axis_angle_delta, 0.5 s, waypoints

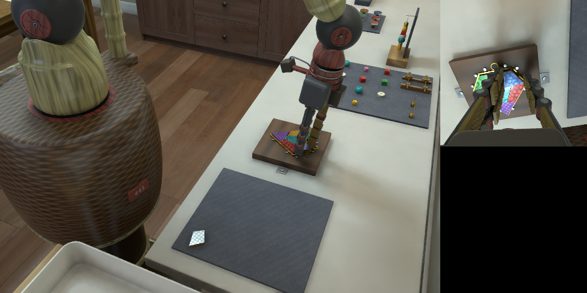R 462 279 50, -10 -3 -99, 7 -100 2, 32. Camera 742 -411 640, -46 61 -64, 80 60 0

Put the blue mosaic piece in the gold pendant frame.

position: 0.0 -0.1 -0.3; gripper: 2.6
